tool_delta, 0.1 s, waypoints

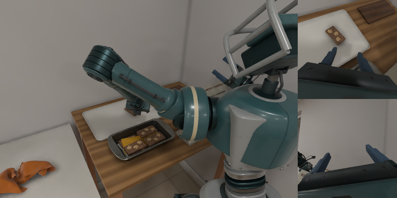R 358 357 889, -77 -45 45, 61 -28 75, 110. L -32 587 829, 8 75 66, 99 2 -14, 64. Base. Camera 678, 1 53 85, 100 -2 0

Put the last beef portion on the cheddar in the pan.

R500500501 L510492511513499487500 B499500500
